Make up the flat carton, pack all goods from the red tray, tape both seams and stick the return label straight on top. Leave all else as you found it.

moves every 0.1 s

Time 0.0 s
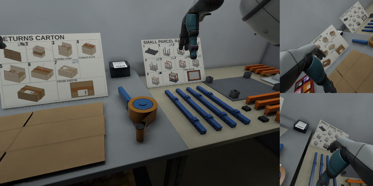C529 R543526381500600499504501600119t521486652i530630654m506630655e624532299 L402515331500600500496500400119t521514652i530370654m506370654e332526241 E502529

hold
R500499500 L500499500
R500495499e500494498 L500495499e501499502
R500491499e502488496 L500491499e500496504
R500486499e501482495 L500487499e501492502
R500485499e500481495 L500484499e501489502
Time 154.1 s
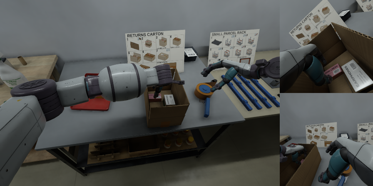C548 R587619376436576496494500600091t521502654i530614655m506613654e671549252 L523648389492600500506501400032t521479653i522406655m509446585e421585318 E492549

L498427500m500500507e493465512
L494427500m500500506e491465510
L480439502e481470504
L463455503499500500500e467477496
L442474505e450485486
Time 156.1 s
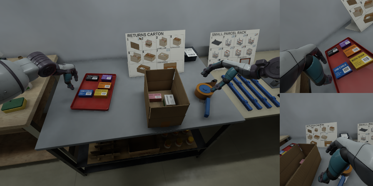C548 R588619376436576496494500600091t521502654i530614655m506613654e671549252 L402645398501600500500500400032t521478653i522406655m509446593e350568271 E492549

L500499501
L502499500
hold
hold
hold
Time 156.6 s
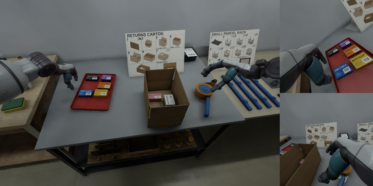C548 R587619376436576496494500600091t521502654i530614655m506613654e671549252 L402645399500600500500500400032t521478653i522406655m509446593e349569271 E492549

L499500500
hold
L500500500
hold
hold
L512514500t500503500i499497500
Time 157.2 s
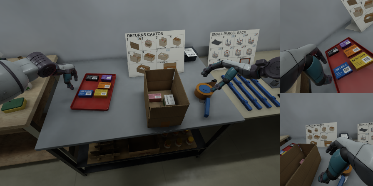C548 R587619376436576496494500600091t521502654i530614655m506613654e671549252 L402645399500600500500500400032t521478653i522406655m509446593e349569271 E492549

L524528500t500507500i499494500
L530538500i500494500
L525534502
L515530501
L506525500e507509505
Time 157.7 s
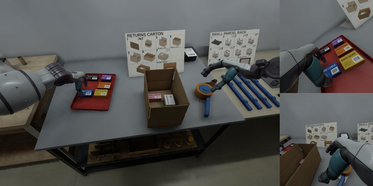C548 R587619376436576496494500600091t521502654i530614655m506613654e671549251 L413660399500600500500500400041t521484653i521399655m509446593e355578275 E492549

L500520499
L501515500500501500500
L501509500
L500503500
hold
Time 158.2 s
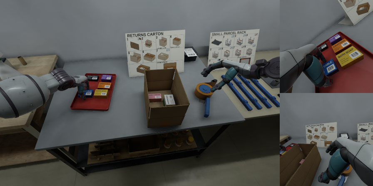C548 R587619376436576496494500600091t521502654i530614655m506613654e671549251 L413667399500600500499500400042t521485653i521399655m509446593e357580276 E492549

hold
L501500500500500505500t500496500i500501500
L501500500500500509500t500493500i500505500
L503500501500500507500
Lt500496500i500505500
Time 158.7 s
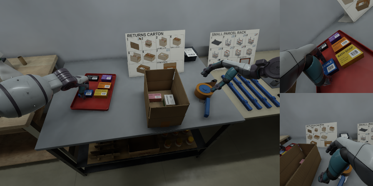C548 R587619376436576496494500600091t521502654i530614655m506613654e671549252 L413667399492600500499500400034t521479653i521403655m509446593e358580278 E492549

Lt500497500i500505500
Lt500497500i500506500
Lt501497500i501506500
L500500500t500501500i500502500
Lt501496500i501506499m500500499
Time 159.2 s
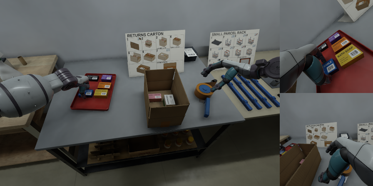C548 R587619376436576496494500600091t521502654i530614655m506613654e671549252 L413667399492600500499500400029t521477653i522409655m509446593e358580278 E492549

Lt501490499i501511498m500501496
L500499500t501485497i502514497
L500493500m500500496
L500484500t501485497i502514497m500500496
L503469499m500500496
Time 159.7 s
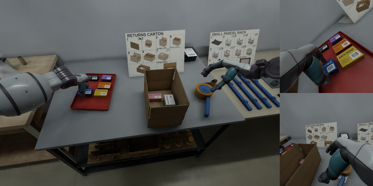C548 R587619376436576496494500600091t521502654i530614655m506613654e671549251 L413662399492600500499500400026t521475653i522411654m509446587e358579278 E492549

L510458496m500500496e493482501
L528453491499499500500e497482507
L547453485497499500500m500500496e504485514
L562453480496499500500e512489520
L567452479496499500500m500500497e516489525
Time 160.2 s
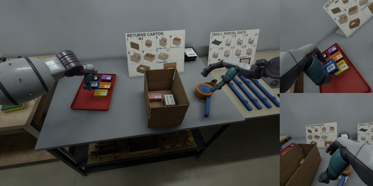C548 R587619376436576496494500600091t521502654i530614655m506613654e671549252 L433639392492600498500498400026t521475653i522411654m509446581e358572281 E492549

L569453478496499500500m500499498e521489530
L569457477495499500500e526490534
L569457478496499500500e531489536
L570463478496499500500e536490538
L572470477495499500500e542493539
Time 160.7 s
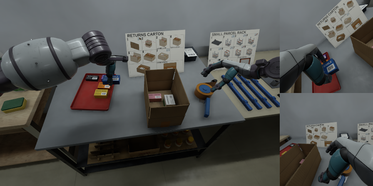C548 R587619376436576496494500600091t521502654i530614655m506613654e671549252 L468618380492599492502492400027t521475653i522411654m509445579e370566297 E492549

L573476477495498500500e547495540
L574484476495498500500e552498538
L575491475496499500500e556501536
L576495475496499500500e560503533
L573501476496499500500e562506529
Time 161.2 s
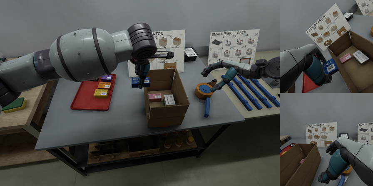C548 R587619376436577496494500600091t521502654i530614655m506613654e671549252 L505612367493598484505484401027t521475653i522411654m509445579e396566316 E492549

L564509480496499500500e556510521
L551520484e546514513
L533537489498500500500e529520504
L517550493e516526497
L506558498e505529492
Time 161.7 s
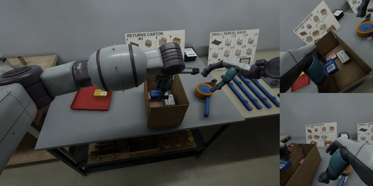C548 R587619376436576496494500600091t521502654i530614655m506613654e671549252 L524628361492598480506480402027t521475653i522411654m509445579e416574321 E492549

L501563499e501531490
L499564500e500530488
L499561500e501529488
L500551501e501523490
L499542500e502519491
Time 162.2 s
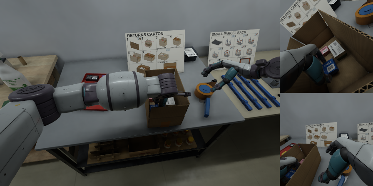C548 R587619376436576496494500600091t521502654i530614655m506613654e671548251 L525658361492598480506480402027t521475653i522411654m509445579e418588316 E492549

L499531500e501514493
L499523500e501510495
L500515499
hold
hold
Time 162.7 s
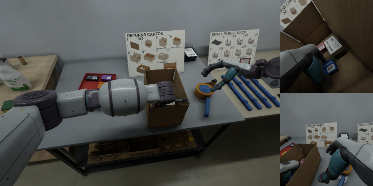C548 R587619376436576496494500600091t521502654i530614655m506613654e671549252 L525665361493598480506481402027t521476653i522411654m509445579e419593314 E492549

hold
L499501500t501489499i501510499m500499499
Lt500496500i500503500m500500499
L499500500t500501500i500499500m500501500
Lm500501501
L499499500
L500497500t500501500i500499500
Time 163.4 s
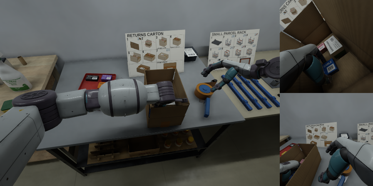C548 R587619376436576496494500600091t521502654i530614655m506613654e671549251 L525665361493598480506481402030t521478653i522409654m509445580e419593314 E492549

L500486500t500503500i500497500
L500472500t500506500i499492500m500500504
L500453500m500500507e496478509
L501440500t500502500m500500507e497471512
L501431500i500499500m500500507e498467513
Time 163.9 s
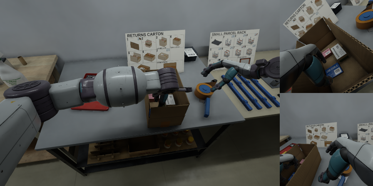C548 R587619376436576496494500600091t521502654i530614655m506613654e671549252 L525645361493598481506481402039t521483653i521401654m509446587e417585317 E492549

L499430500m499500506e498467512
L491436503e492469509
L480446508500500500500m500500502e483472505
L463463514501500500500m500500501e469479496
L449476519501501500500e457484488
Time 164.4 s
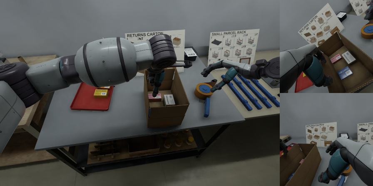C548 R587619376435576496494500600091t521502654i530614655m506613654e671549252 L514618365493598483505483402039t521483653i521401654m508446592e409571320 E492549

L436488523502501499500e446489479
L429497526502501499500e442493473
L427504527503501499500e443496469
L428508526503501498500e447498467
L430514525503501498500e451502465
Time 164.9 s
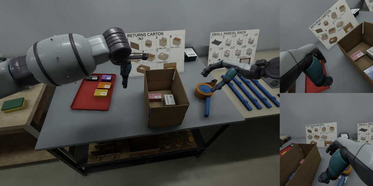C548 R587619376436576496494500600091t521502654i530614655m506613654e671548251 L479618378495599487503487401039t521483653i521401654m508446592e382567306 E492549

L432519524504501498500e457504464
L435525523505502498500e463506464
L436531523505502498500e467508465
L438535522505502498500e472509467
L438538522505502498500e476510469
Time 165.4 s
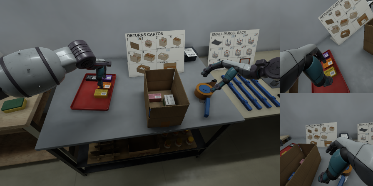C548 R587619376436576496494500600091t521502654i530614655m506613654e671549252 L446633390498600494499494400039t521483653i521401655m508446592e364570289 E492549

L439538522506502498500e479510471
L443537520505501498500e484510476
L463524512
L486509505502500499500
hold
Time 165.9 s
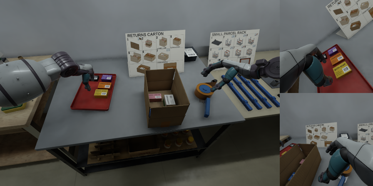C548 R588619376436577496494500600091t521502654i530614655m506613654e671549251 L428645397500600499497499400039t521483653i521401654m508446592e357574280 E492549

hold
hold
L500500500
L507505500t500502500i500498500
L520515501
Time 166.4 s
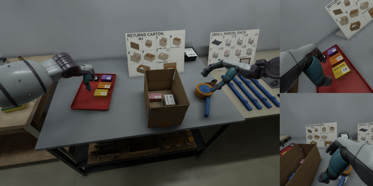C548 R588619376436576496494500600091t521502654i530614655m506613654e671549252 L430646397500600500498500400040t521484653i521400654m508446592e358574280 E492549

L529523501i500498500
L527525501
L516523501e511511507
L506522500e506508503
L501519500
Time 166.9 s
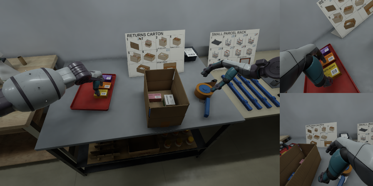C548 R587619376436576496494500600091t521502654i530614655m506613654e671549251 L438657398500600500498500400041t521484653i521399654m508446592e363581284 E492549

L500517499
L500510500
L500505500
hold
hold
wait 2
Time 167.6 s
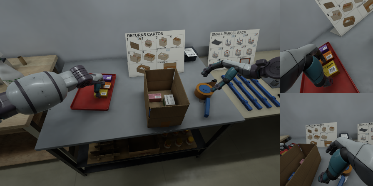C548 R587619376436576496494500600091t521502654i530614655m506613654e671549252 L439661397500600500497500400041t521484653i521399654m508446592e365583284 E492549

L501501498500500505500t500498500i500502500
L501502495501500509500t500495500i500505500
L502507496500500508500t500495500i500505500
L501511498t500496500i500505500
L501510500t500496500i500501500
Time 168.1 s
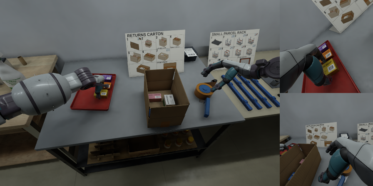C548 R587619376436576496494500600091t521502654i530614655m506613654e671549252 L438664396491600500497500400034t521480653i521404655m508446592e366584285 E492549

Li500499500
Lt500497500
Lt500496500
hold
Lt500496500
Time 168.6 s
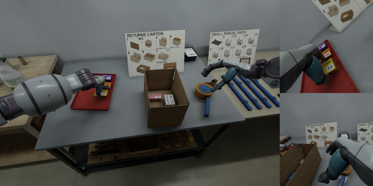C548 R587619376436576496494500600091t521502654i530614655m506613654e671549252 L439665396491600500497500400029t521474653i521403655m508446592e367585285 E492549

Lt500496500
Lt501498500i501503500
Lt501494499i501509499m500500497
Lt501489498i502514499m500500496
Lt501488497i502514498m500500496
Lt501486497i502514498m500500496
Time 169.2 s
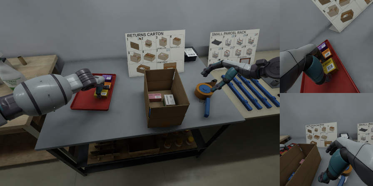C548 R587619376436576496494500600091t521502654i530614655m506613654e671549251 L439665396491600500498500400026t522473653i522406654m508446588e367585285 E492549

Li501514498m500500496
Lm501500496
L500496500m501500496
L500489500
L501477500m500500496e495488501
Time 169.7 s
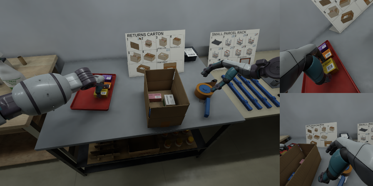C548 R587619376436576496494500600091t521502654i530614655m506613654e671549251 L439662396491600500497500400026t522473653i521406654m509446582e366584285 E492549

L503464499e493482502
L512452496e495480505
L526447490499499500500m500499499e500481510
L541443484498499500500e507482517
L549441481497499500500e513482522
